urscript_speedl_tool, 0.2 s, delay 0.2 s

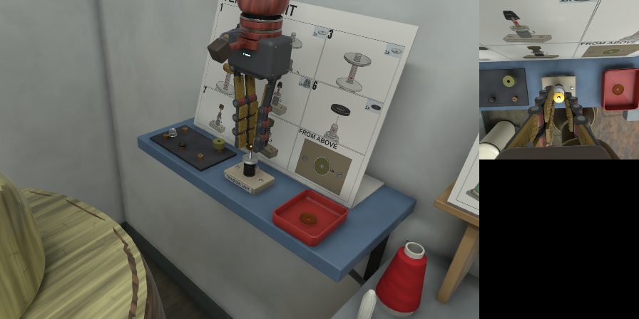R 38 319 607, 0 100 1, 71 1 -71, 18. Base. Camera 409, 2 51 86, 100 -5 0

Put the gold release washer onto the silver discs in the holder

speedl(in_tool([0.001, 0.001, 0.019, 0.00, 0.00, 0.00]), a=5)
rq_move(224)
set_base([0.000, 0.000, 0.00])
